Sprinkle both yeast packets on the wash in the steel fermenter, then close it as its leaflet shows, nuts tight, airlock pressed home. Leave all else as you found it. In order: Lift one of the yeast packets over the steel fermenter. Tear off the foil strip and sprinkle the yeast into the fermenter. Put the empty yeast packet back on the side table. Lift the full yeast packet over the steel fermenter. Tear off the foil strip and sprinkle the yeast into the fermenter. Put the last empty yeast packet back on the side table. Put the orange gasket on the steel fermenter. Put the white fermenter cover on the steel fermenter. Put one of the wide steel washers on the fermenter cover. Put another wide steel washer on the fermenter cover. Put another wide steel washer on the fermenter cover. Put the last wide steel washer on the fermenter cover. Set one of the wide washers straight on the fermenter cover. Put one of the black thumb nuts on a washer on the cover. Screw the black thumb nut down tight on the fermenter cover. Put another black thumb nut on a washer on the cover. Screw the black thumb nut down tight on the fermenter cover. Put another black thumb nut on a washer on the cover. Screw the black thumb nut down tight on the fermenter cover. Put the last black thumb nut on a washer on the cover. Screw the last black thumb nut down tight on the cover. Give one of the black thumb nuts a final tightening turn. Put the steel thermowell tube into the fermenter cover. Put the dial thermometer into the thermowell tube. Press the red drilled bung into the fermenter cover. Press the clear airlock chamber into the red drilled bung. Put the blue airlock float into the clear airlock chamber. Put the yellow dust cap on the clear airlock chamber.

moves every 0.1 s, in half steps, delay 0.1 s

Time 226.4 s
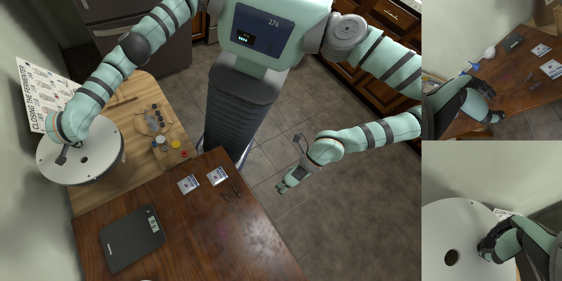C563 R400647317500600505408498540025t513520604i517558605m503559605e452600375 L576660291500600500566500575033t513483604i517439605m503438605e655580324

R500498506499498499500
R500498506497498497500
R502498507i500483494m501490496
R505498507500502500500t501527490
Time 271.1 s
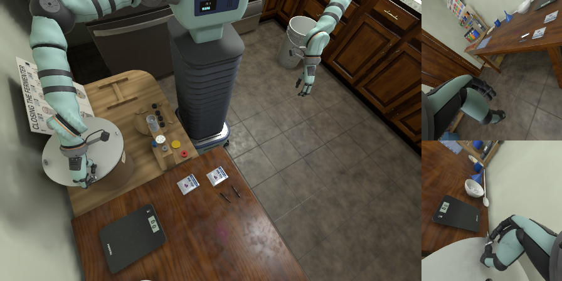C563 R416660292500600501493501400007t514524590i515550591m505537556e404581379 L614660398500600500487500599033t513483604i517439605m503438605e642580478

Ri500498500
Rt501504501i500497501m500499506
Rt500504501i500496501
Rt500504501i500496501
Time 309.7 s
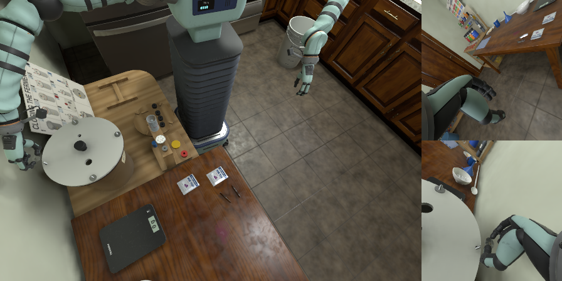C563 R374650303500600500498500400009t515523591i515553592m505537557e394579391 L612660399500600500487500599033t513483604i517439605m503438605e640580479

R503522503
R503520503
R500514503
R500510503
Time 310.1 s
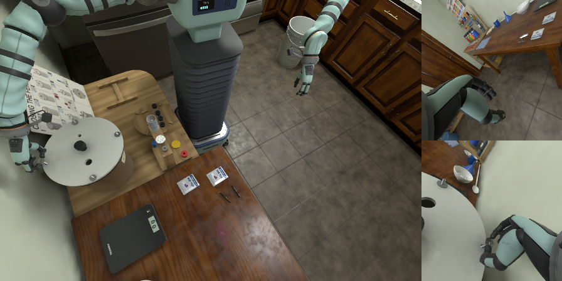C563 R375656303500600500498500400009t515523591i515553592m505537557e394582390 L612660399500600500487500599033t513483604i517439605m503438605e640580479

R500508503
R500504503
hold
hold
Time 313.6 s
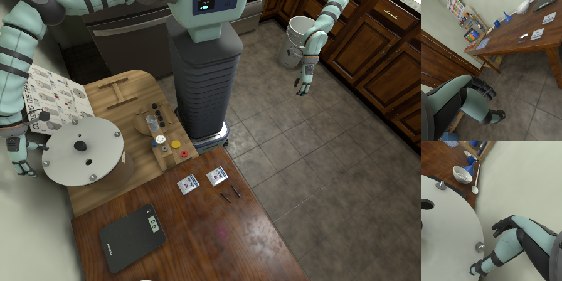C563 R374653303500600500498500400078t514493604i517588604m503579606e394583391 L612660399500600500487500599033t513483604i517439605m503438605e640580479

hold
hold
hold
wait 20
R515490513t500507501i500495501m500497500
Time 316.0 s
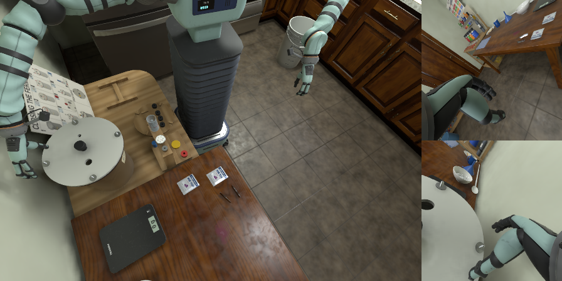C563 R374653303500600500498500400081t513489603i518589604m503589605e394583391 L612660399500600500487500599033t513483604i517439605m503438605e640580479

R531482525500498500500t500513501i500490501m500492500
R550474540500496500500t500516501i500486501m500488500
R565468553500496500500t500514500i500488500m500488500
R577462561500496500500t500507500i500489500m500488500
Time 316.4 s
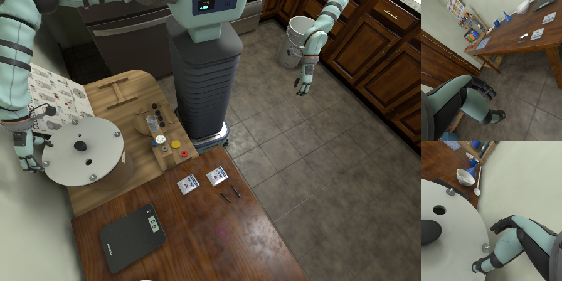C563 R381651307499600500499500400067t513501604i518579605m503582605e391575396 L612660399500600500487500599033t513483604i517439605m503438605e640580479

R584460565501494499500t500507500i500496500m500489500
R587462568501492499500i500495500m500495500
R589464569501492499500t500501500i500499500
R586476572501488499500t500505500i500497500
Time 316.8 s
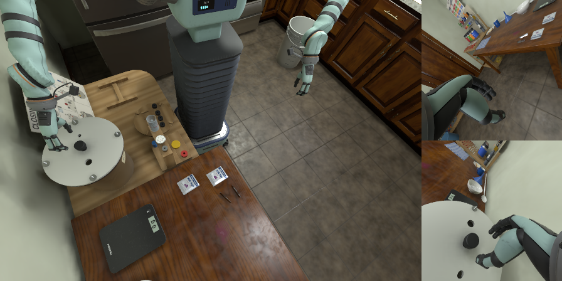C563 R398643321499600500503500400046t513510604i518570605m503569605e388562407 L612660399500600500487500599033t513483604i517439605m503438605e640580479

R585488576501484499500t500501500m500498500
R581504581501480499500t500503500i500498500m500498500
R572520584501478499500t500499500e497490527
R564538584501474499500m500499500
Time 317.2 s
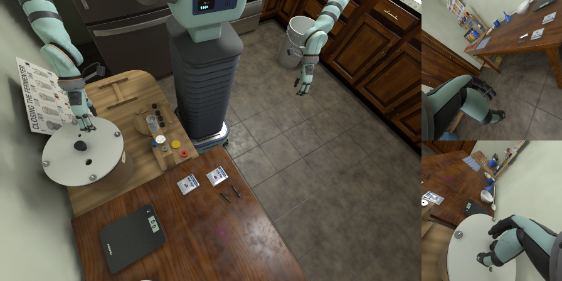C563 R416641337499600500514500401042t513513604i517567605m503568605e389554415 L612660399500600500487500599033t513483604i517439605m503438605e640580479

R555552582501470499500
R545566578501466499500
R538574574501466499500
R534578573500466500500
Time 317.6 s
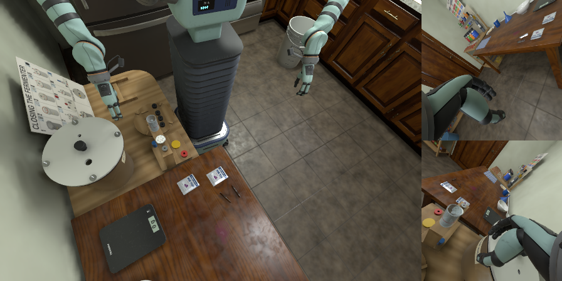C563 R429654357500600500538500408042t513512604i517567605m503567605e387558416 L612660399500600500487500599033t513483604i517439605m503438605e640580479

R532578572500464500500
R532582569500464500500
R535584563500464500500
R538586550500462500500
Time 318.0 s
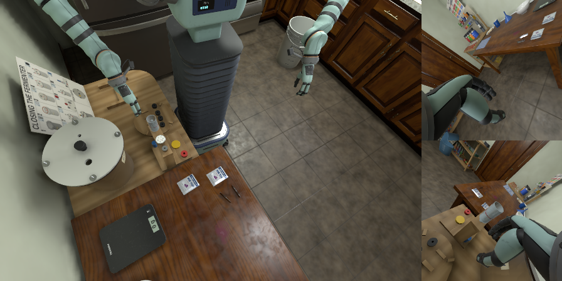C563 R437672372500600500561500421042t513512604i517567605m503567605e388568405 L612660399500600500487500599033t513483604i517439605m503438605e640580479

R540590542503462500500
R543592527501462499500
R544590520500462500500
R540582515500466500500
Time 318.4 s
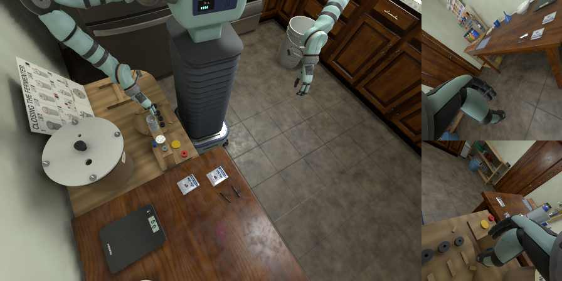C563 R445691379500600500579500439042t513512604i517567605m503567605e393581392 L612660399500600500487500599033t513483604i517439605m503438605e640580479

R536570511500470500500
R526552507499478501500
R517532505499486501500
R507514504
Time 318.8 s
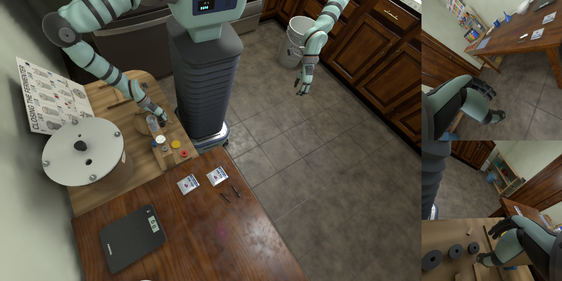C563 R453708381500600500591500459042t513512604i517567605m503567605e401598384 L612660399500600500487500599033t513483604i517439605m503438605e640580479

R501502501500498500500
hold
hold
hold
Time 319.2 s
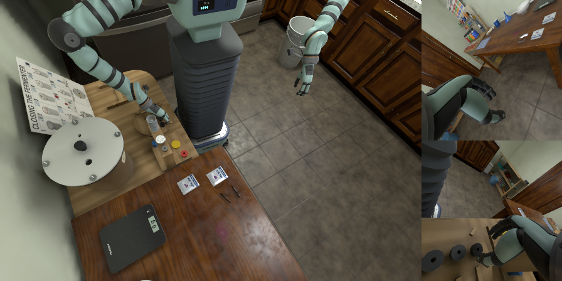C563 R454709381500600500592500461042t513512604i517567605m503567605e401599384 L612660399500600500487500599033t513483604i517439605m503438605e640580479

R499512499
R499526499
R497532500e511532499
R497532500499500499500e513530498
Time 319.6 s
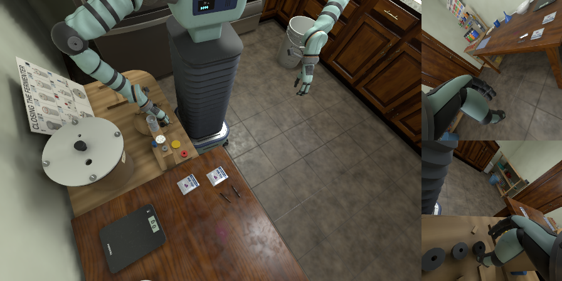C563 R453713381500600500592500461042t513512604i517567605m503567605e402602384 L612660399500600500487500599033t513483604i517439605m503438605e640580479

R499528501
R500522503
R500510503
hold
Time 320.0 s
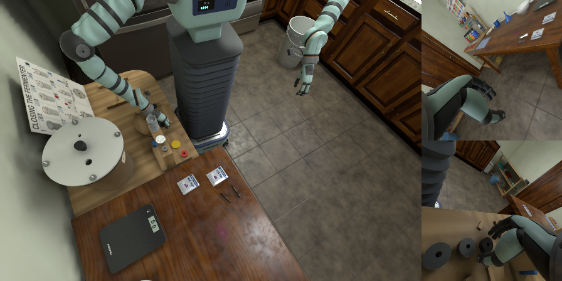C563 R453719381500600500592500461042t513512604i517567605m503567605e404608384 L612660399500600500487500599033t513483604i517439605m503438605e640580479

hold
Rt500503500i500497500m500497500
Rt500505500i500495500m500495500
Ri500495500m500495500
Rt500504500i500495500m500495500
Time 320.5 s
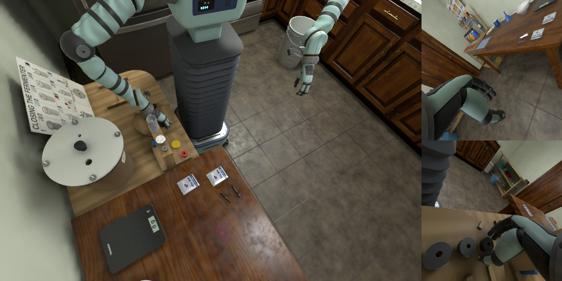C563 R453719381500600500592500461035t513516604i517563605m503563605e404608384 L612660399500600500487500599033t513483604i517439605m503438605e640580479

Rt500504500i500494500m500495500
Ri500494500m500495500
Rt500504500i500494500m500495500
Rt500504500i500494500m500495500
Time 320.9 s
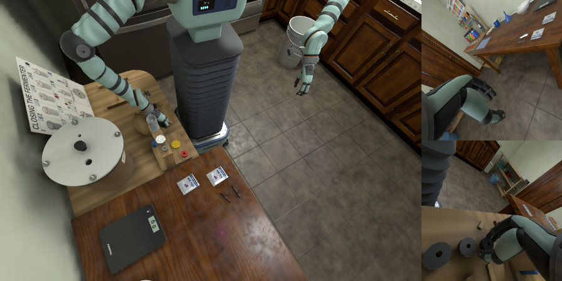C563 R453719381500600500592500461025t513519604i517556606m503557605e404608384 L612660399500600500487500599033t513483604i517439605m503438605e640580479

Rt500501500i500496500m500495500
Rt500499500i500499499m500495500
Rt500502500i500497499m500499500
Rt500509498i500494498m500500499
